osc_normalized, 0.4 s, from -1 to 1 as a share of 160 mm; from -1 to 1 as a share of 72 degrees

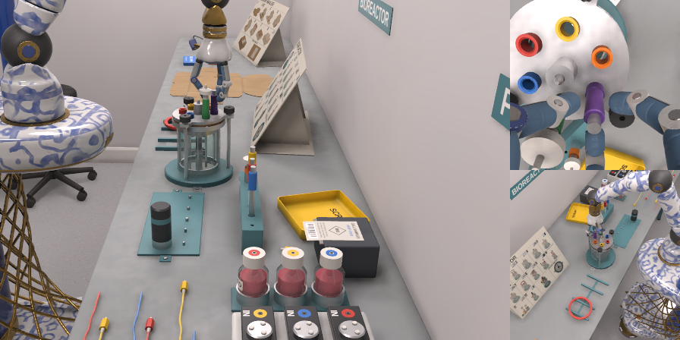R 479 144 224, 0 -1 -100, 96 30 -1, 29, tips 0 -23 147, 19 11 147, -19 11 146. Base. Camera 702 -1297 668, -7 91 -41, 100 9 3

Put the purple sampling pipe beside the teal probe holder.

[0.000, 0.003, -0.010, 0.000, 0.000, 0.000, 0.67, 0.000, 0.026, -0.001, -0.018, -0.011, 0.002, 0.017, -0.009, 0.001, 0.000, 0.000, 0.000]
